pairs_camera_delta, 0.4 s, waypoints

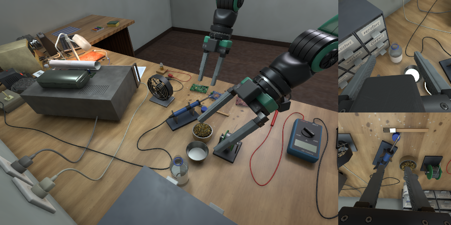R 134 -116 608, -17 87 46, 76 41 -50, 41. L 97 45 397, -68 64 36, -27 -67 69, 80. Base. Camera 523, -10 -70 -71

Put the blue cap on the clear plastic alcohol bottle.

R: position x=+6 y=+46 z=+47 rotation rx=+1.3 ry=+0.9 rz=-0.4 grip=-1 | L: position x=+6 y=+41 z=+42 rotation rx=+0.1 ry=+0.0 rz=+0.0 | base forward=+0 left=+0 turn_left=+0.0
